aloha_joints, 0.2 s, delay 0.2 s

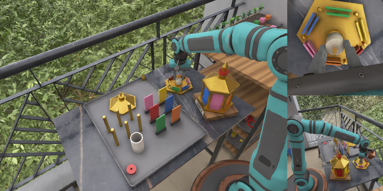R joints 0 8 110 0 61 30, 702 -1 776, 0 0 -100, 50 86 0, 34. Camera 5 480 1479, 67 -24 -71, -40 -91 -8
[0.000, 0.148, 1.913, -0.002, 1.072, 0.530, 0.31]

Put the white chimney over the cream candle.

[0.000, 0.146, 1.912, -0.002, 1.077, 0.530, 0.48]
